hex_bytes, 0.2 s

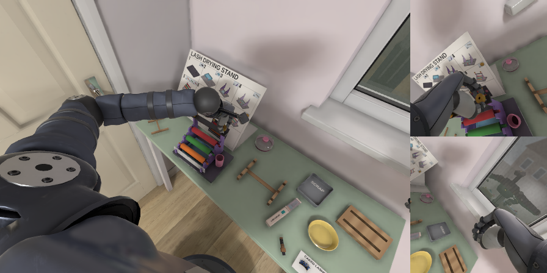R 453 416 129, 11 94 32, 29 -33 90, 0, tips 17 45 123, 24 54 125, 6 50 125, -10 42 60, -22 40 54. L 68 525 463, -1 100 1, -52 0 -86, 18, tips 13 -30 123, 23 -62 125, 6 -64 125, -10 -43 56, -22 -41 51. Base. Head 33 51. Camera 704, 0 78 62, 100 0 0

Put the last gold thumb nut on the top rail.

800800800800800800FE880080080080080080080080080080080080080080080080C8008387F57EB801F81800800800800800800800800800800800800800800800800800800800800
